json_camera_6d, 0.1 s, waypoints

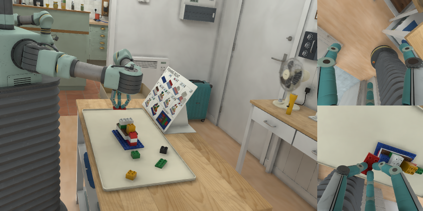R -194 -2 1391, -11 93 36, 24 38 -89, 14, tips 0 -16 146, 12 8 146, -12 8 146. L -712 -304 1762, -12 93 35, 99 8 10, 142, tips 0 82 147, 71 -41 147, -71 -41 147. Base. Camera 648, 12 -93 -35
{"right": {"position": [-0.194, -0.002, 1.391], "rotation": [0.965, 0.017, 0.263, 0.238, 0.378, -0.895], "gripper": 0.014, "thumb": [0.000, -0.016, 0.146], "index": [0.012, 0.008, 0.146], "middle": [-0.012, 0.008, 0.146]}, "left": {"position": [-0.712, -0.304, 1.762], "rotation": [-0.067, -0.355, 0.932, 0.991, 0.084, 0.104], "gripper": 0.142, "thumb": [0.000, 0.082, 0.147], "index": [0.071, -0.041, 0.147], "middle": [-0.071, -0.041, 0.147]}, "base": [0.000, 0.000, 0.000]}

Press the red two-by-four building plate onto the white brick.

{"right": {"position": [-0.152, 0.028, 1.331], "rotation": [0.899, -0.059, 0.435, 0.424, 0.370, -0.827], "gripper": 0.000, "thumb": [0.000, 0.000, 0.137], "index": [-0.006, -0.003, 0.134], "middle": [0.007, -0.004, 0.133]}, "left": {"position": [-0.712, -0.304, 1.762], "rotation": [-0.067, -0.355, 0.932, 0.991, 0.084, 0.104], "gripper": 0.142, "thumb": [0.000, 0.082, 0.147], "index": [0.071, -0.041, 0.147], "middle": [-0.071, -0.041, 0.147]}, "base": [0.000, 0.000, 0.000]}
